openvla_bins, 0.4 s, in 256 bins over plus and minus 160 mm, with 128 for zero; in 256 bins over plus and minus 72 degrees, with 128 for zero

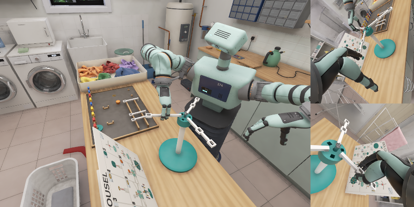R 35 45 577, -7 80 60, 3 60 -80, 13, tips 13 26 104, 18 51 105, 3 52 105. L 324 105 436, -2 80 59, 97 15 -17, 81, tips 13 10 103, 18 -89 104, 3 -90 105. Base. Camera 647, 2 -80 -60

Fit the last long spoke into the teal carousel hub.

128 129 129 128 128 128 2 128 128 128 128 128 128 128 128 128 128 128 128 128 128 128 255 128 128 128 128 128 128 128 128 128 128 128 128
